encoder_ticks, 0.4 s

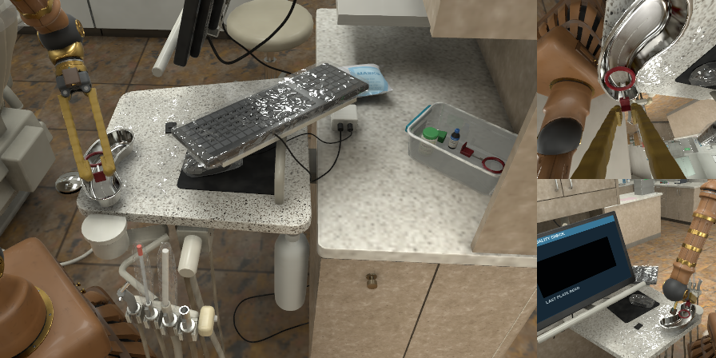R joints -35 13 140 -26 74 165, 339 59 96, -28 -72 -63, 93 -36 0, 22. Camera 73 -823 908, 46 53 -71, 75 -66 -1
1644,2201,3638,1748,2894,3928,22

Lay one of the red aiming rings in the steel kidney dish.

1643,2209,3638,1747,2885,3932,0
